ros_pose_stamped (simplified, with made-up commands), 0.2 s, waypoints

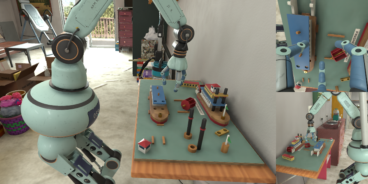R 411 133 116, -7 7 -100, 93 -35 -9, 75, tips 0 -46 147, 39 23 147, -39 23 147. Base. Camera 316 -703 451, -9 90 -42, 99 11 1
pose: {position: {x: 0.4108, y: 0.1331, z: 0.1163}, orientation: {x: -0.822, y: -0.567, z: 0.009, w: 0.048}}
gripper: {position: 0.0751}
thumb: {thumb_x: 0.0000, thumb_y: -0.0459, thumb_z: 0.1465}
index: {index_x: 0.0390, index_y: 0.0228, index_z: 0.1467}
middle: {middle_x: -0.0394, middle_y: 0.0226, middle_z: 0.1466}
base: {forward: 0.0000, left: 0.0000, turn_left: 0.000}

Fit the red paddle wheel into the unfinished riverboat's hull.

pose: {position: {x: 0.4482, y: 0.1152, z: 0.1099}, orientation: {x: -0.886, y: -0.457, z: 0.024, w: 0.069}}
gripper: {position: 0.0753}
thumb: {thumb_x: 0.0000, thumb_y: -0.0455, thumb_z: 0.1472}
index: {index_x: 0.0394, index_y: 0.0229, index_z: 0.1467}
middle: {middle_x: -0.0397, middle_y: 0.0229, middle_z: 0.1466}
base: {forward: 0.0002, left: -0.0004, turn_left: 0.000}
